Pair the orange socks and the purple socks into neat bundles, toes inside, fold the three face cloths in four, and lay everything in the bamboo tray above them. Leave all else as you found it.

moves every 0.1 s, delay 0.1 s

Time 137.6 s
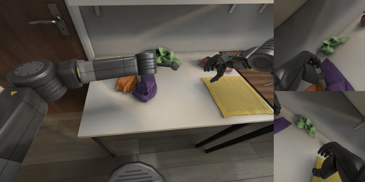C552 R587590344500600508498492600052t515513624i521580625m504580625r487581622l472583609e634555253 L517598365503597526491526404021t515471624i521435625m504436625r487434622l473433610e438557301 E495542

L497514531489493501500
L496517528490493500500
L495519526490494500500
L495518522491495500500
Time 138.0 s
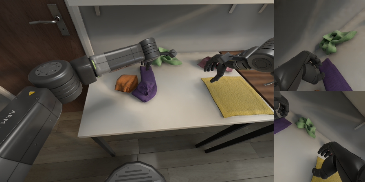C552 R587590344500600508498492600052t515513624i521580625m504580625r487581622l472583609e634555253 L516605376500599511500511401021t515471624i521435625m504436625r487434622l473433610e450559301 E495542

L495515518493496500500
L496509510496497500500
hold
hold
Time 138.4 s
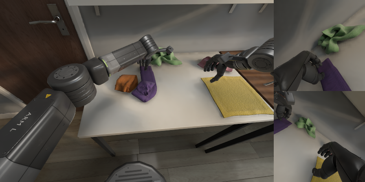C552 R587590344500600508498492600052t515513624i521580625m504580625r487581622l472583609e634555253 L515610381500600503504503400021t515471624i521435625m504436625r487434622l473433610e458560299 E495542

hold
L500501502500501500500
L504506508499503500500
L506510510499503500500
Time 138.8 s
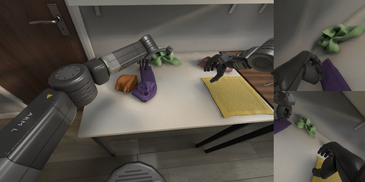C552 R587590344500600508498492600052t515513624i521580625m504580625r487581622l472583609e634555253 L516611383500600503502503400021t515471624i521435625m504436625r487434622l473433610e461560299 E495542

L505510508500502500500
L502508504
L500505501
L499504499
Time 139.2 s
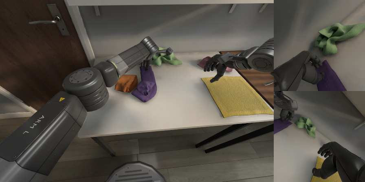C552 R587590344500600508498492600052t515513624i521580625m504580625r487581622l472583609e634555253 L517614385500600502500502400021t515471624i521435625m504436625r487434622l473433610e468561297 E495542

Lm499499500
hold
L498503499
hold
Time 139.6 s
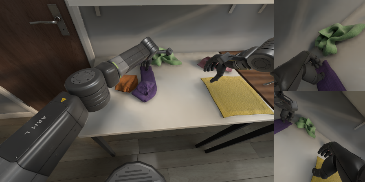C552 R587590345500600508498492600052t515513624i521580625m504580625r487581622l472583609e634555253 L518614386500600502500502400021t515471624i521435625m504435625r487434622l473433610e468562297 E495542

L498502499500500500500i500501500
hold
Lt500500501m500499501
hold
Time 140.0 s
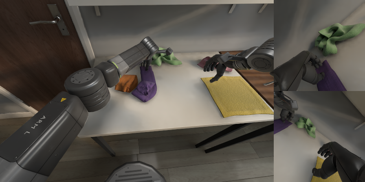C552 R587590345500600508498492600052t515513624i521580625m504580625r487581622l472583609e634555253 L517614386500600502500502400021t515471624i521436625m504435625r487434622l473433610e468561297 E495542

hold
Lm501500500
L498502498t500496500i500503500m500503500r500503500l500503500
Lt500493500i500505500m500505500r500506500l500506500
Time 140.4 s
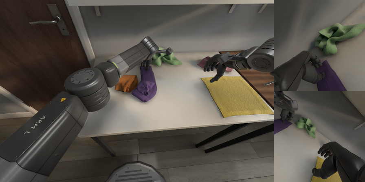C552 R587590345500600508498492600052t515513624i521580625m504580625r487581622l472583609e634555253 L517614386500600502500502400020t515470625i521436625m504436625r487435622l473434610e468561297 E495542

L498502497i500505500m500505500
L499502496t500494500i500505500m500506500r500506500l500506500
Lt500494500i500505500m500505500r500506500l500506500
L498501497t500494500i500505500m500505500r500506500l500506500
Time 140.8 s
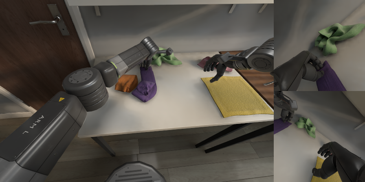C552 R587590345500600508498492600052t515513624i521580625m504580625r487581622l472583609e634555253 L518614385500600502500502400006t514463625i521443626m504443626r487443622l472442610e467562298 E495542

L498501496t501493500i500506500m500506500r500506500l500506500
L498502496t501492499i500506500m500506500r500506500l500506500
L498502496i500507499m500506500r500506500l500506499
L498502496t500495499i500508498m500506499r500505499
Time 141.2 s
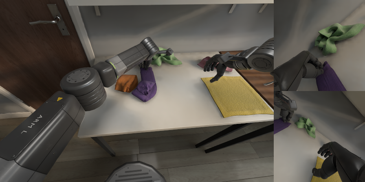C552 R587590344500600508498492600052t515513624i521580625m504580625r487581622l472583609e634555253 L518614384500600503500503400000t515460626i521446627m504448626r487450622l472449610e465562298 E495542

L499502496t501485495i499510496m500504497
Lt502473490i498515494m501507496
Lt504464483i497520491m501509494
L498502498m501509495
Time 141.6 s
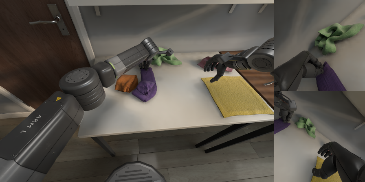C552 R587590344500600508498492600052t515513624i521580625m504580625r487581622l472583609e634555253 L518614384500600503500503400000t515458626i521446627m504449626r487453621l472451609e464562298 E495542

L498502498t504466484i498521491
hold
hold
hold
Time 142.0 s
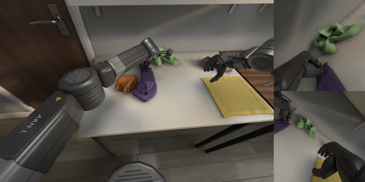C552 R587590344500600508498492600052t515513624i521580625m504580625r487581622l472583609e634555253 L518614384500600503500503400000t514457625i521446627m503450625r487453621l472451609e464562298 E495542

L498497496502500500500
L498491493504500500500
L498486491506500500500
L498483490506500500500
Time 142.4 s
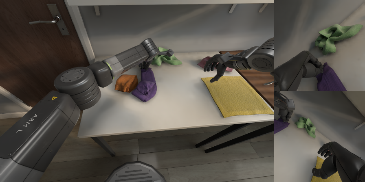C552 R587590344500600508498492600052t515513624i521580625m504580625r487581622l472583609e634555253 L518611382500600507500507400000t514457625i521446627m503450625r487453621l472451609e459562299 E495542

L499483488506501500500
L499482487507501500500
L499483486508501500500
L499483485508501500500
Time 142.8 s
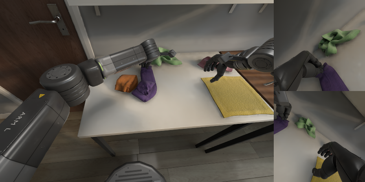C552 R587590344500600508498492600052t515513624i521580625m504580625r487581622l472583609e634555253 L517605378500599517499517401000t514457625i521446627m503450625r487453621l472451609e450560300 E495542

L499484483507501499500
L499483481508502499500
L499484479508503499500e482493501
L499484477508503500500
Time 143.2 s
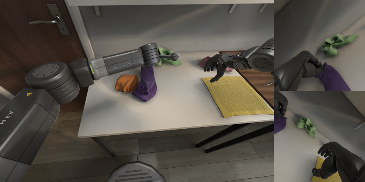C552 R587590344500600508498492600052t515513624i521580625m504580625r487581622l472583609e634555253 L518599371502596528497528404000t514457625i521446627m503450625r487453621l472451609e443559301 E495542

L499484476508504500500
L499485474508505500500
L499487474508506499500
L498490473508506499500
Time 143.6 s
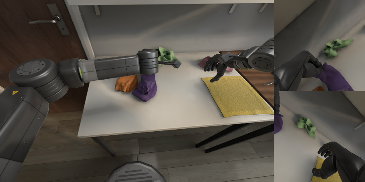C552 R587590344500600508498492600052t515513624i521580625m504580625r487581622l472583609e634555253 L518593362504592538491538408000t514457625i521446627m503450625r487453621l472451609e435557300 E495542

L497494473508506499500e484500498
L497498474508506499500
L495501474508506499500
L494504474508507498500
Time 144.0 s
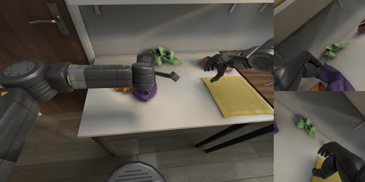C552 R587589344500600508498492600052t515513624i521580625m504580625r487581622l472583609e634555253 L517592352509587548484548414000t514457625i521446627m503450625r487453621l472451609e429558299 E495542

L492507473508508498500
L492508474508508498500e480510493
L491509475508508498500e481509493
L491509477508507498500e482511493
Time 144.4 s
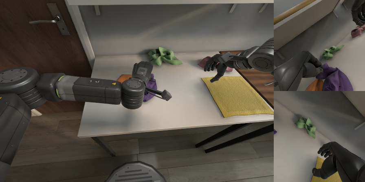C552 R587590344500600508498492600052t515513624i521580625m504580625r487581622l472583609e634555253 L514595343517581556477558422000t514457625i521445627m503450625r487453621l472451609e421562297 E495542

L491511479507506498500e484514493
L493510481506505497500e487514493
L494511483506504497500e489514492
L494512485506504498500e490514492
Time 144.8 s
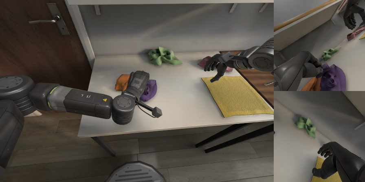C552 R587589344500600508498492600052t515513624i521580625m504580625r487581622l472583609e635555253 L512599336523575562474566429000t514456625i521445627m503449625r487453621l472451609e415567294 E495542

L494513487506504498500e491514493
L494514488505503498500
L494513490504502498500
L495512492503502499500
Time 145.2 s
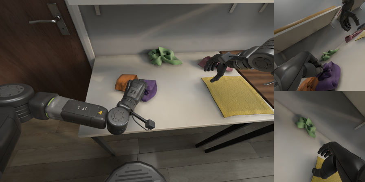C552 R588589344500600508498492600052t515513624i521580625m504580625r487581622l472583609e635555253 L510604331528570566473571435000t514456625i521445627m503449625r487453621l472451609e411573291 E495542

L497507495502502499500
hold
L499499499
hold
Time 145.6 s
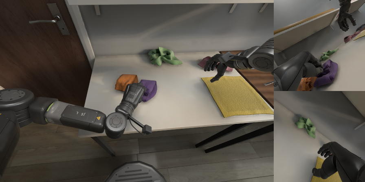C552 R588589344500600508498492600052t515513624i521580625m504580625r487581622l472583609e635555253 L509606330530569566472573437000t514455625i521445627m503449626r487453621l472451609e410575290 E495542

hold
hold
hold
hold
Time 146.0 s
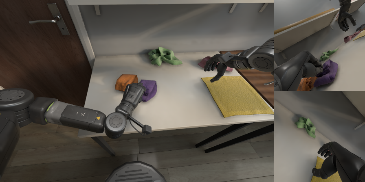C552 R588589344500600508498492600052t515513624i521580625m504580625r487581622l472583609e635555253 L509606330530569566472573437000t514455625i521445627m503449626r487453621l472451609e410575290 E495542

L498499496501499500500t504474487i499520492m502507496r500498501l500498501
L497499493502499499500t502490495i500509496m501499498r500492501l499493501
L496499491t502509499i502495499m501491499r500489500l499489501
L496499491502500499500t502516501i503492499m500490500r500486500l500488500
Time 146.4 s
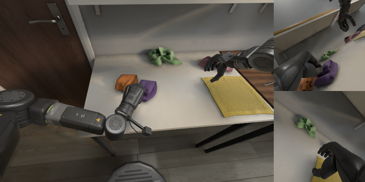C552 R588589344500600508498492600052t515513624i521580625m504580625r487581622l472583609e635555253 L509606328530567568473574438000t514455624i520445626m504446625r487446622l471445610e410576289 E495542

L496499492t501517501i501490499m500489501
L496500492t500510501i500494500m500494501r500494500l501494499e499499499
L496500492t500503500i500498500m500498500l501496500
L496500492i500501500
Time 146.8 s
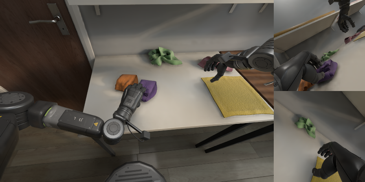C552 R588590344500600508498492600052t515513624i521580625m504580625r487581622l472583609e635555253 L507606326530566569473575439020t515471625i521436626m504436625r487437622l472435609e409577289 E495542

L496500492t500499500l500499500
L496500492
L496500491
L496500492
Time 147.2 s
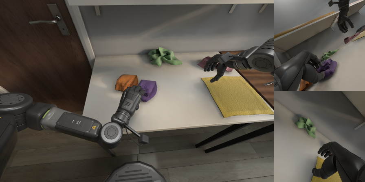C552 R588590344500600508498492600052t515513624i521580625m504580625r487581622l472583609e635555253 L506607323530566568473575439018t515470625i521437625m504436625r487436622l472434609e408578288 E495542

L497500494
hold
hold
hold
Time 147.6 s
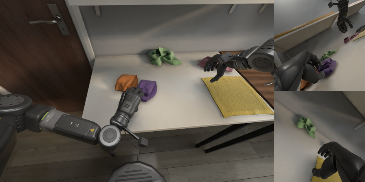C552 R588590345500600508498492600052t515513624i521580625m504580625r487581622l472583609e635555253 L506607322530567568473575439018t515470625i521437625m504436625r487436622l472434609e407578287 E495542

hold
hold
L499499500
hold
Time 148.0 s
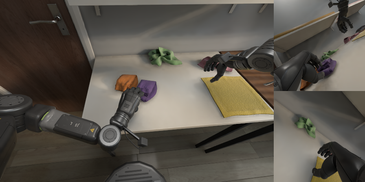C552 R588590345500600508498492600052t515513624i521580625m504580625r487581622l472583609e635555253 L506607322530567568473575439018t515470625i521437625m504436625r487436622l472434609e407578287 E495542

hold
hold
L498493497497498501500
L496487495494497503500
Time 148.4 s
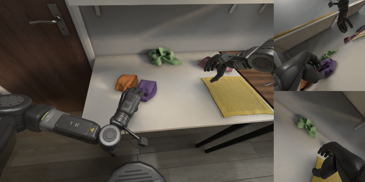C552 R588590344500600508498492600052t515513624i521580625m504580625r487581622l472583609e635555253 L505607322529568568474574438018t515470625i521437625m504436625r487436622l472434609e407578287 E495542

L494482493492496503500e502484507
L492481492491496504500
L490482494490495504500
L489484496489494504500
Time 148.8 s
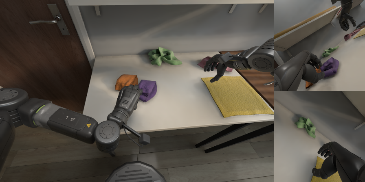C552 R588590344500600508498492600052t515513624i521580625m504580625r487581622l472583609e634555253 L502600319522577560474564428018t515470625i521437625m504436625r487436622l472434609e408572289 E495542

L487487498489494503500
L486487499488494503500
L484488501487493503500e496482502
L483488501487493503500e496481501
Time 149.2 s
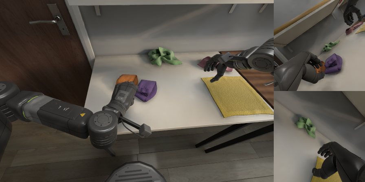C552 R588590344500600508498492600052t515513624i521580625m504580625r487581622l472583609e635555253 L497596319514586549478550417018t515470625i521437625m504436625r487436622l472434609e406566290 E495542

L481489501487492503500e494483500
L479490501487492503500e493485498
L478491501487492503500
L477492501487492502500
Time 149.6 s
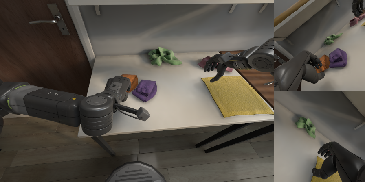C552 R588590344500600508498492600052t515513624i521580625m504580625r487581622l472583609e635555253 L489593319506594534486534407018t515470625i521437625m504436625r487436622l472434609e403560289 E495542

L476493502487492502500
L476494502488492501500
L476494502488492501500
L476495502489492501500
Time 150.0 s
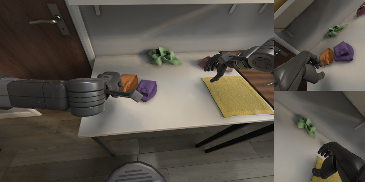C552 R588590344500600508498492600052t515513624i521580625m504580625r487581622l472583609e635555253 L480591319501598517496517402018t515470625i521437625m504436625r487436622l472434609e399557287 E495542

L477496502489492500500
L478498502490492500500e489494492
L479498501491493500500
L482498501493494500500
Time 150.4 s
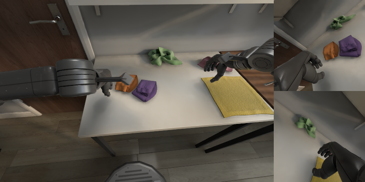C552 R588590345500600508498492600052t515513624i521580625m504580625r487581622l472583609e635555253 L471590320500600504506504400018t515470625i521437625m504436625r487436622l472434609e394555284 E495542

L488499500
hold
L499499499500500500500
L500499499
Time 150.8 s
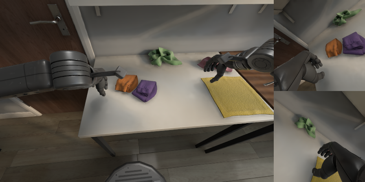C552 R588590345500600508498492600052t515513624i521580625m504580625r487581622l472583609e635555253 L468590320500600500509500400018t515470625i521437625m504436625r487436622l472434609e393555282 E495542

hold
B500498500
B499492500
B499484500
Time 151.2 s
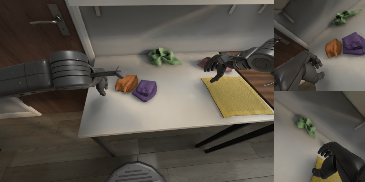C552 R588590345500600508498492600052t515513624i521580625m504580625r487581622l472583609e636555253 L469590320500600500509500400018t515470625i521437625m504436625r487436622l472434609e394555282 E495542

B498475500
B498467500
B497459501
B496453501
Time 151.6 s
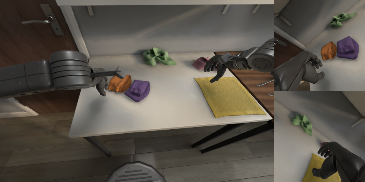C552 R588590345500600508498492600052t515513624i521580625m504580625r487581622l472583609e635555253 L469590320500600500509500400018t515470625i521437625m504436625r487436622l472434609e394555283 E495542

B496447500
B496443500
B495439500
B495436501
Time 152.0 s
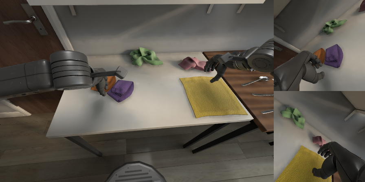C552 R588590345500600508498492600052t515513624i521580625m504580625r487581622l472583609e635555253 L469590320500600500509500400018t515470625i521437625m504436625r487436622l472434609e393555282 E495542

B495435501
B495435501
B495437500
B495438500
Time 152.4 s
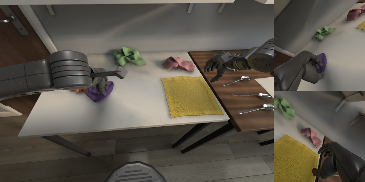C552 R588590345500600508498492600052t515513624i521580625m504580625r487581622l472583609e634555253 L468590320500600500509500400018t515470625i521437625m504436625r487436622l472434609e393555283 E495542

B496441501
B496446501
B496452500
B497458500
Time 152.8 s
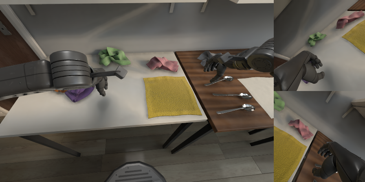C552 R587590345499600508498492600052t515513624i521580625m504580625r487581622l472583609e634555253 L468590320500600500509500400018t515470625i521437625m504436625r487436622l472434609e392555282 E495542

B498465500
B498473500
B498481500
B499490501
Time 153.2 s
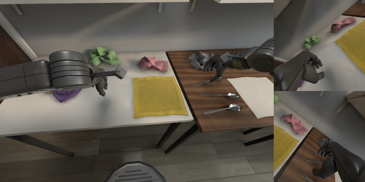C552 R587590345499600508498492600052t515513624i521580625m504580625r487581622l472583609e634555253 L468590320500600500509500400018t515470625i521437625m504436625r487436622l472434609e392555282 E495542

hold
hold
hold
hold
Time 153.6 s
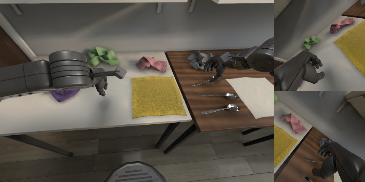C552 R587590345500600508498492600052t515513624i521580625m504580625r487581622l472583609e635555253 L468590320500600500509500400018t515470625i521437625m504436625r487436622l472434609e393555282 E495542

hold
R494499492499498500500t500505500i500495500m500495500r500495500l500494500 L507500496500502500500t500502500i500498500m500499500r500498500l500498500
R486499486499496500500t500511500i500489500m500490500r500489500l500489500 L513501494500504500500
R481499480499495500500t500512500i500488500m500489500r500488500l500487500 L519503492500505500500t500501500i500499500r500499500
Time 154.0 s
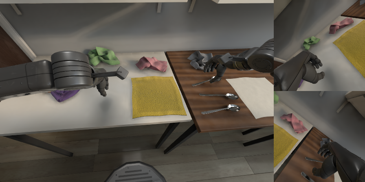C552 R585590342499600507496493600043t515518624i521575626m504576625r487576622l472577609e635555252 L471591319500600500507500400020t515471625i521435625m504436625r487435622l472433609e394555284 E495542

R480501478498495500500t500511500m500489500r500489500l500495500 L522504492500505500500
R479502477498494499500t500503500i500494500m500496500r500494500l500495500 L524505491500506500500
R478504476498493499500t500503500m500496500 L526507490500507500500
R477506475498493500500m500499500 L526508490500507499500
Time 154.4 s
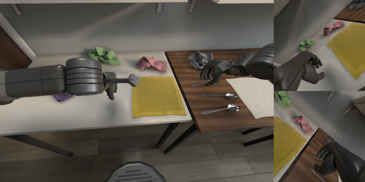C552 R578591334500600505488495599025t515526624i521565626m504566625r487565622l472569609e635555251 L480593316500600500499500400021t515471625i521435625m504436625r487435622l472432609e401557288 E495542

R476507474497493500500t501510497i500495498m500497499 L525509490500506499500
R475508475498494500500t500501500i500499500m499500500 L524510490500506500500
R475510476498494500500i500501500m500500501 L523512490500505500500e520504510
R477511477499494500500m500500501 L522512491501505500500
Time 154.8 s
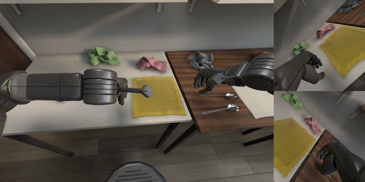C552 R568595324500600502479498598019t515530624i521563625m504565625r487565622l472568609e635555250 L490597312500600500491500400021t515471625i521435625m504436625r487435622l472432609e409559293 E495542

R478511478499494500500t500499500 L520512491501504500500
R479514479500494500500 L518513492501504500500
R480517482500494500500 L515515492500504500500
R482519484500495500500 L513515494501503499500
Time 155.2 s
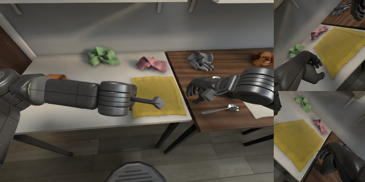C552 R560601316500600502472498596021t515529624i521564625m504565626r487565622l472568609e635556251 L498603310499600501485500401021t515471625i521435625m504436625r487435622l472432609e415562295 E495542

R484519486500496500500 L512515494501502499500
R486518488500497500500 L510514495501502499500
R488516490500497500500 L508512495
R492510493 L504507497
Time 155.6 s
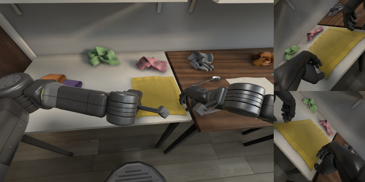C552 R555608312500600502467498594021t515529624i521564625m504565626r487565622l472568609e634559253 L502609308500600501482501402021t515471625i521435625m504436625r487435622l472432609e419566296 E495542

hold
L499499499
hold
hold
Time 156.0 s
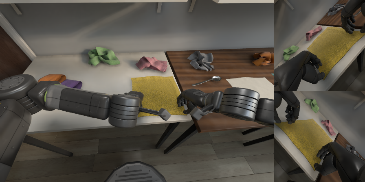C552 R554610311499600502466498594021t515529624i521564625m504565626r487565622l472568609e634559253 L503609308500600501482502402021t515471625i521435625m504436625r487435622l472432609e419567296 E495542

R499501500 L499502500
R499506500501500500500 L498507500501500500500
R498510500 L497511501
R499510500 L497511500501501500500
